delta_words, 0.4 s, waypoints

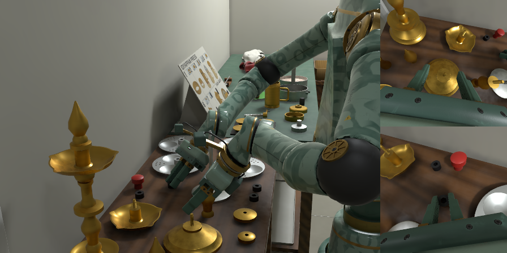R -71 573 1159, -63 71 -31, -44 1 90, 21. L -8 478 872, -61 77 20, 32 0 95, 60. Base. Camera 593, -1 33 94, 100 4 0

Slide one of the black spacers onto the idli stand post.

R right 64 up 116 away 60 ccw 10 close 9 B500500500
